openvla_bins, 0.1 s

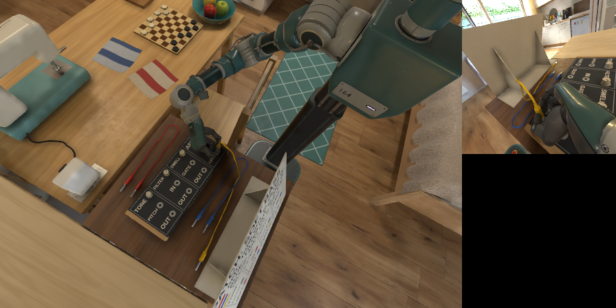R -41 -18 782, 70 42 58, -20 89 -40, 3, tips 18 34 106, 19 58 107, 6 45 62, -10 43 56, -22 42 51. Base. Camera 796, 13 -37 -92

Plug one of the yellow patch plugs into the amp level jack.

127 129 131 131 116 133 0 128 129 128 128 127 128 128 128 128 128 128 128 128 128 128 128 128 128
